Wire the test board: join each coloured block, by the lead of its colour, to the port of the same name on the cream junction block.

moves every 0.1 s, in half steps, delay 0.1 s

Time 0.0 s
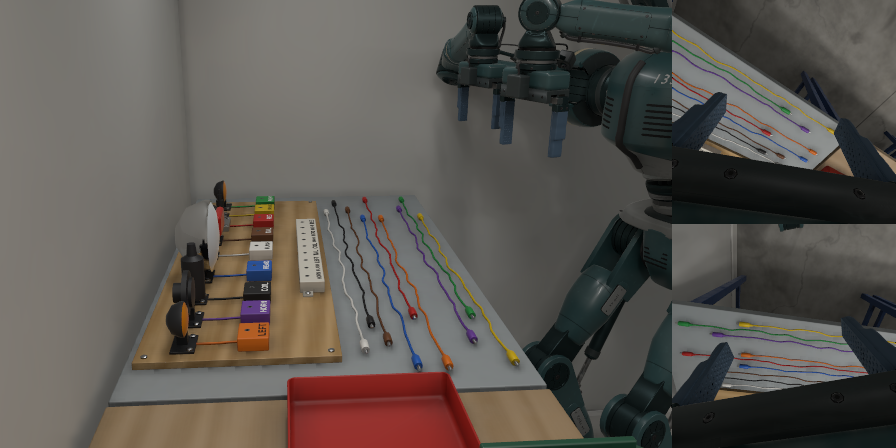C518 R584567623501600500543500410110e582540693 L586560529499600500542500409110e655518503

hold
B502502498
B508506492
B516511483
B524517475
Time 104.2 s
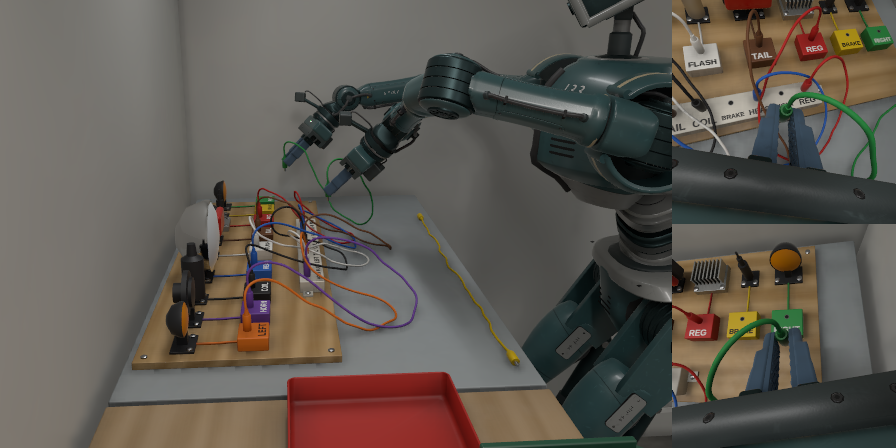C518 R474598663432571483475500597011e586550681 L501596596434571525535500594011e549534513

hold
R477500493 L483500504
R453502488 L467502510
R445514487 L458514515
R449526490 L458526515e501526526
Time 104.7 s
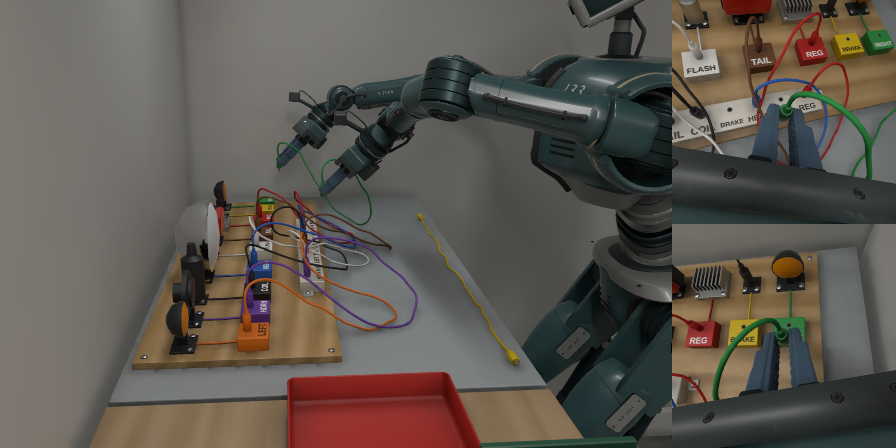C518 R469598662432571483475500597011e581551678 L497596597434571525535500594011e549535514

R461540491e460516467 L464540514e501532526
R475550493e471518474 L472550511e501536524
R484546496 L481548510
R494540499 L487538506
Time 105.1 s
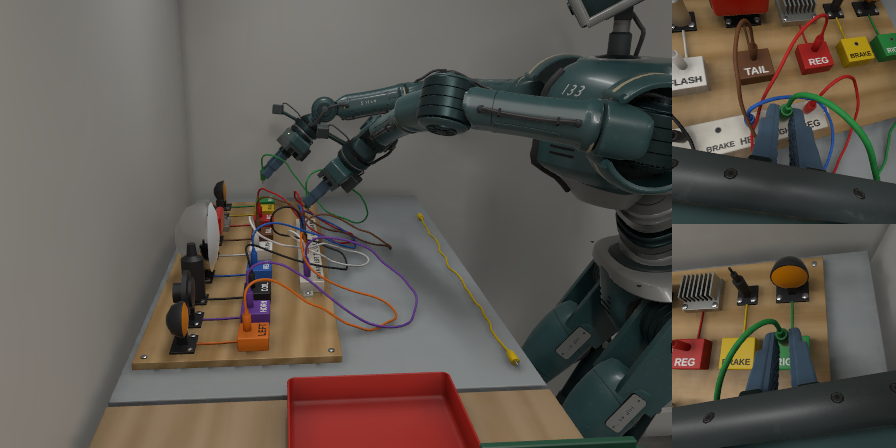C518 R460606660432571483475500597011e572554671 L489605600434571525535500594011e549542520

R498530502 L494528503
R500522500 L498522502
R500516498 L498516500
R500514500 L500514500
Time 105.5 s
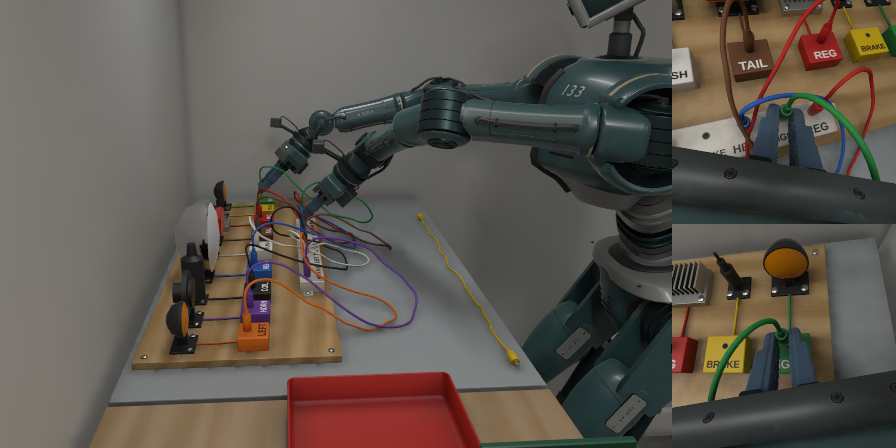C518 R459613659432571483475500597011e570558669 L487612601434571525535500594011e549547522

R500514500 L500514500500500498500
R500518500500500498500 L502518500
R500524500500500496500 L502524500498500496500
R498530500 L502530502
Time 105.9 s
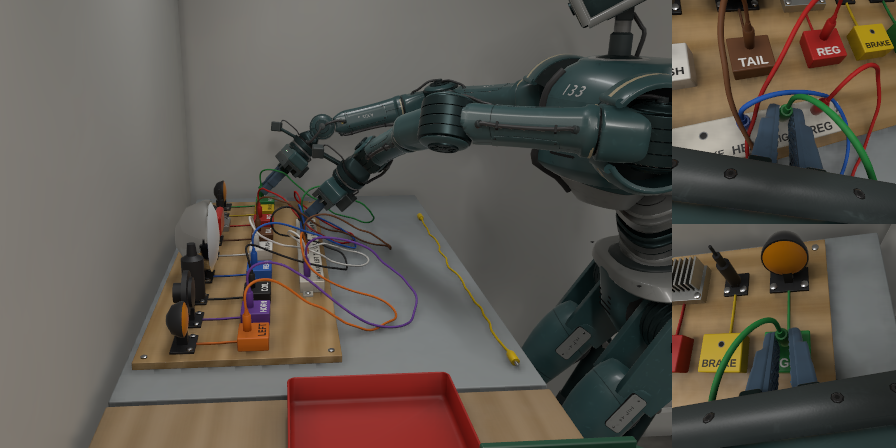C518 R459615660431571483476500597011e570560668 L487614601433570525535500594011e549549523

R498536500501500494500 L500536502497500494500
R498542500 L500536502497502492500
L502536500
R498536498503498492500
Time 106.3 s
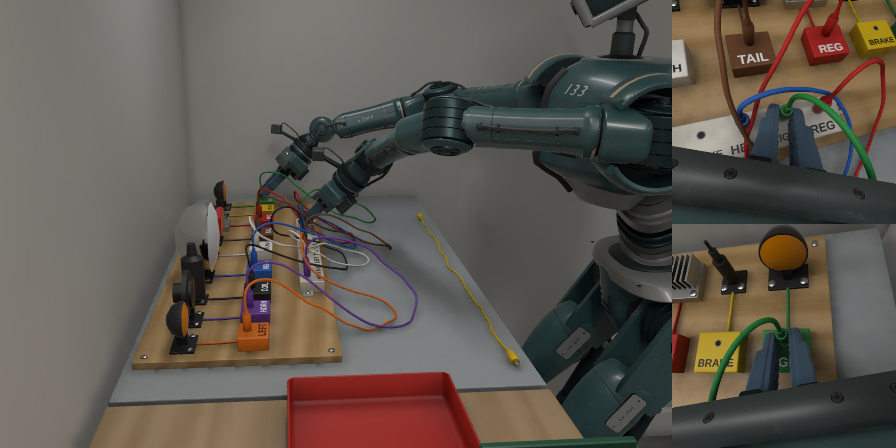C518 R459617660431570483476500597011e569561667 L487615601434570525535500593011e550551524

hold
hold
R500522500501500494500 L502522500499500494500
R500510500500500496500 L502510500498500496500
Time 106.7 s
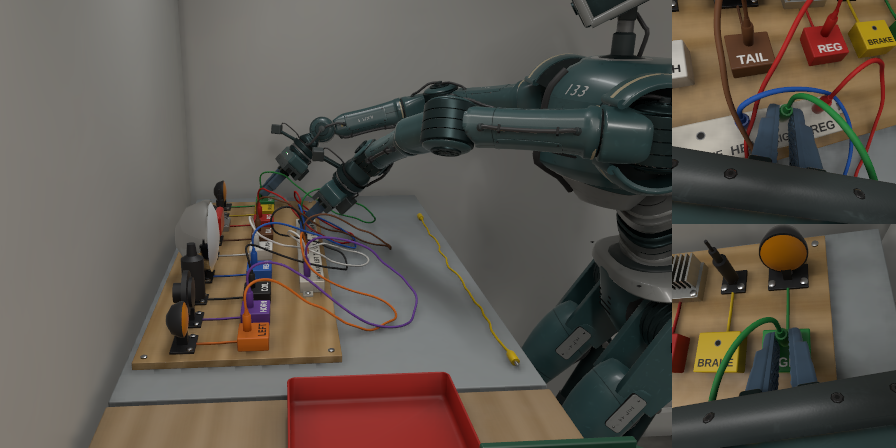C518 R459617660431570483476499597011e569561667 L487615602433570525536500593011e549551523

R500504500500498498500 L500504500498500498500
R500498500 L500498500500500498500
R500498500500500500500 L500496500
hold
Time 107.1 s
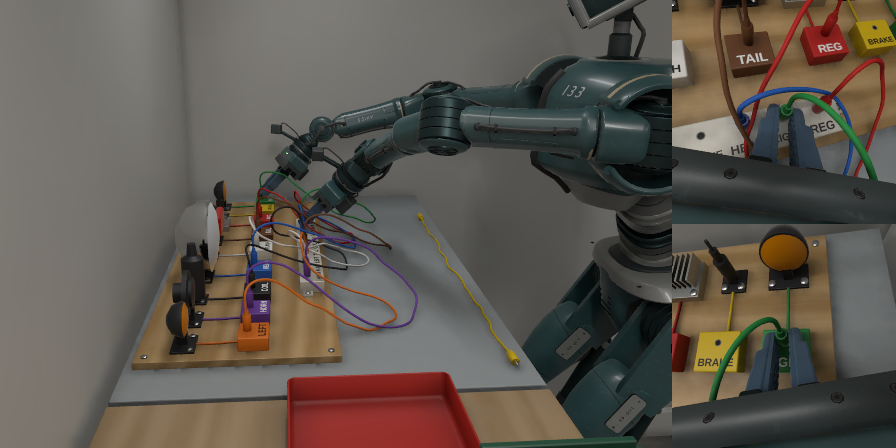C518 R459617660432571483475500597011e570560668 L487615602434571525536500593011e549550523

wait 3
R500496500
hold
hold
R500496500500500500510 L502496500500500502510
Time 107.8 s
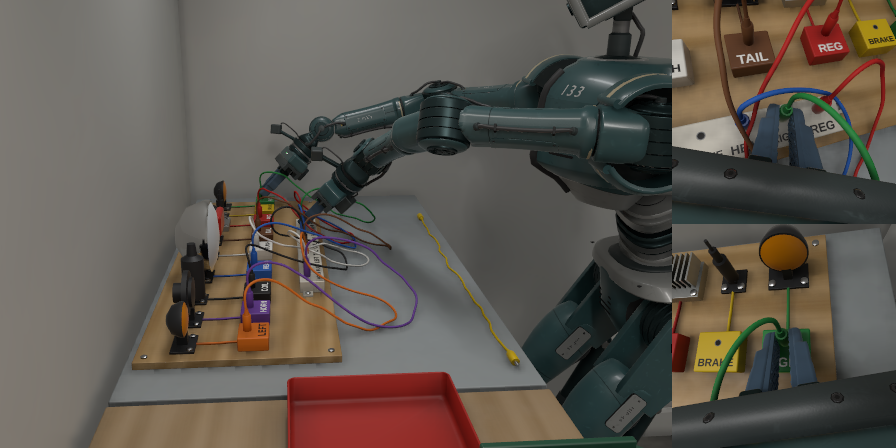C518 R459617660432571483475500597011e570560668 L487615602434571525536500593011e549550523

hold
hold
hold
R506494501 L504494497
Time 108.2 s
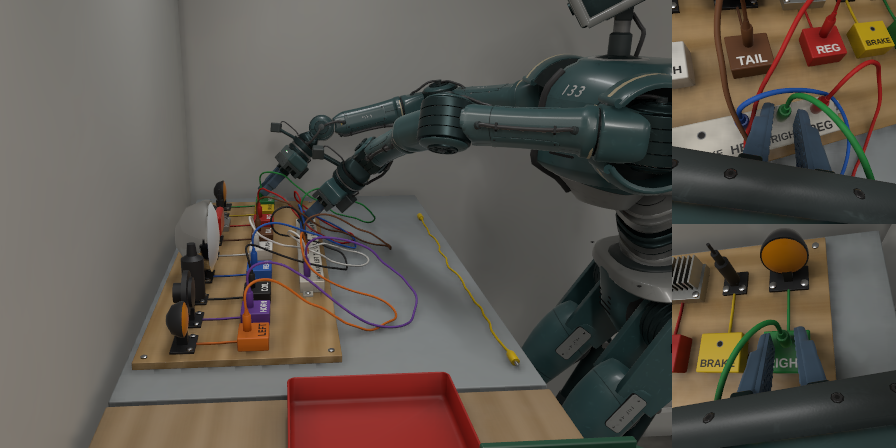C518 R459616660432571483475500597021e570560668 L487614602434571525536500593021e549550523

R514474500 L513474490
R530454500502498498500 L525454477498500498500
R549442496507494495500 L539446458495504495500e494438451
R567440492515488490500 L552444438487508490500
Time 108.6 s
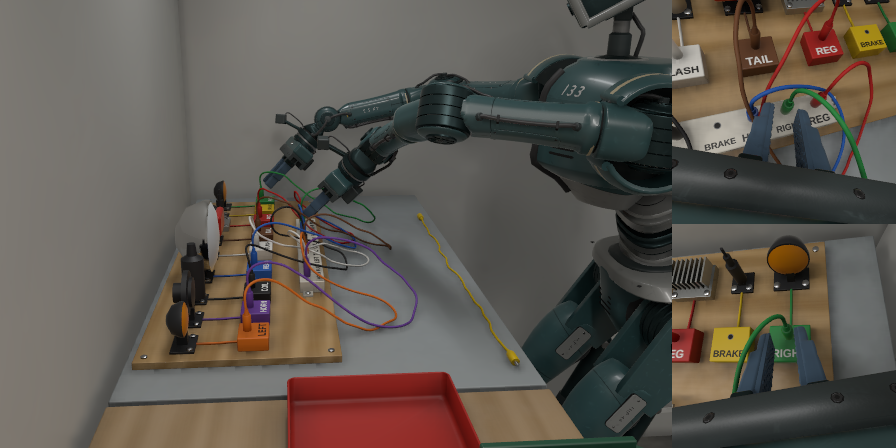C518 R464609660433572483474499597021e574556672 L491607598435572525536501593021e548545519

R578446487526480481500 L562448419476516481500
R583456482533474476500 L568456406469522476500
R583466480533472474500 L571464398465524474500
R585474480534472472500e523468511 L571472394463524471500
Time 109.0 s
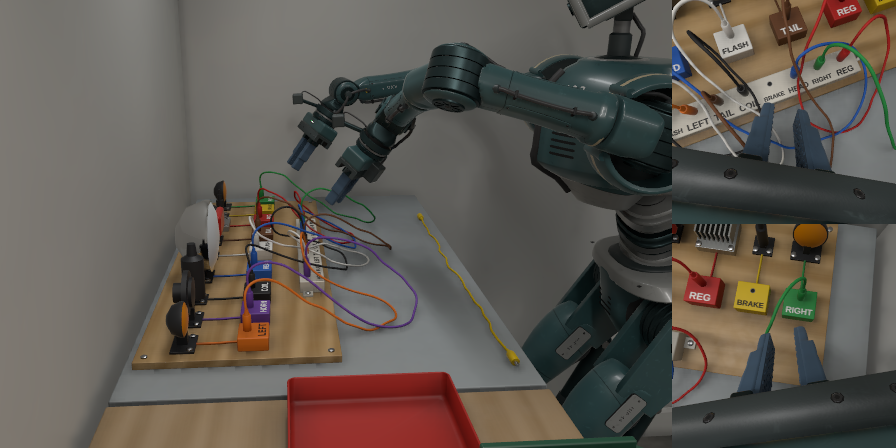C518 R481598656445583489458484589021e583547679 L505596579448583518549512586021e549529502

R587480478536472472500e515468506 L572480392465522472500
R590486475535472474500e517474506 L574486390467522474500
R594490473536470472500 L574490388467522474500
R594492473536470472500 L572492388467522474500
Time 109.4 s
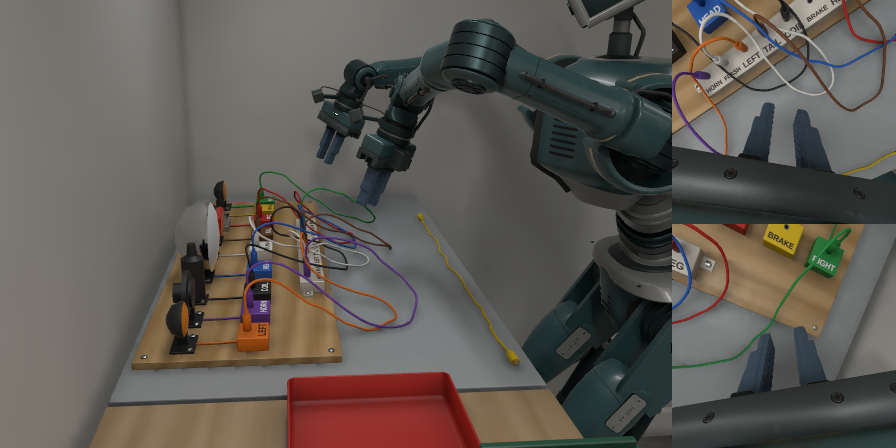C518 R501593651464593504437472572021e588540682 L521592555467594502566521572021e553521486

R594498473536472472500 L570496388467522476500
R592502473536472472500 L570500386467520476500e529484445
R590504471536472472500 L572504386465520474500e528486449
R588508470536472472497 L572508386465522474500e528494451
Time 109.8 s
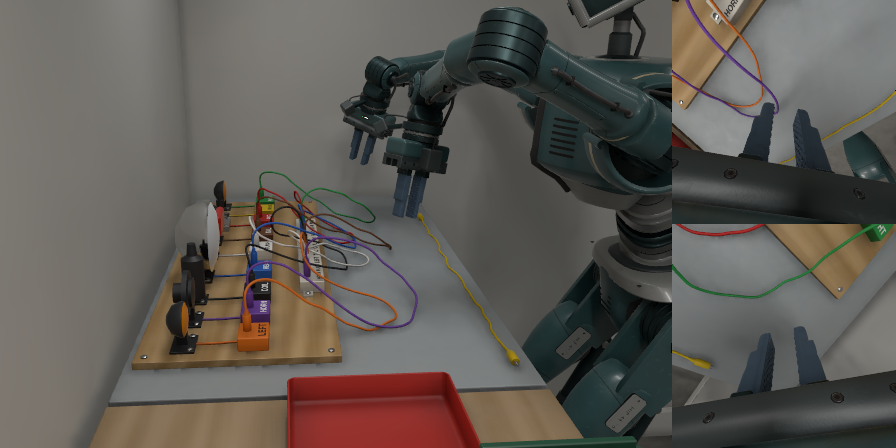C518 R521593645479595523418470548021e590537682 L537591531483597483580524555021e559517471

R586512472536472472500 L570510386465522474500e526502453
R582516474536472472500 L568514387465522472497e523504459
R576518475535472474500 L568518387463524471500
R569522476535472474500 L565522393461526471500
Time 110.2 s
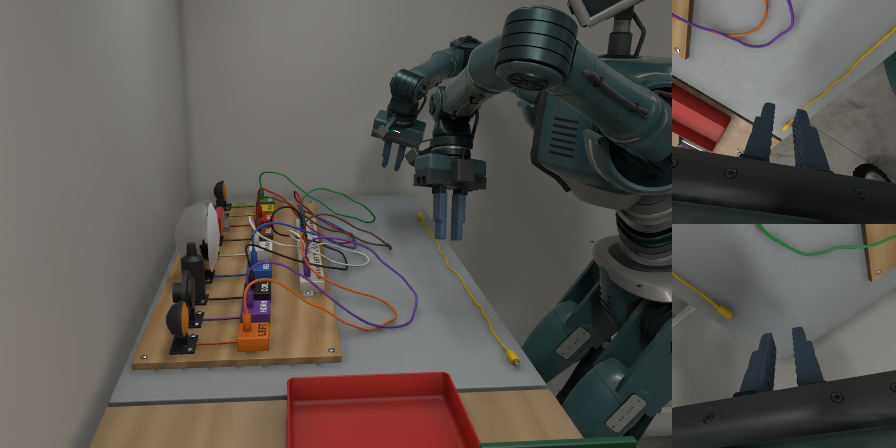C518 R540595640490589545405478522018e585535679 L552594506497591460592519534018e565517461

R563524479536472472500e443486453 L560526403459526469500
R555528480533476474500e440476444 L553530414463524471500
R548532484529480479500e443486441 L543534427469520476500
R538534488520484484500 L533536446478514483500
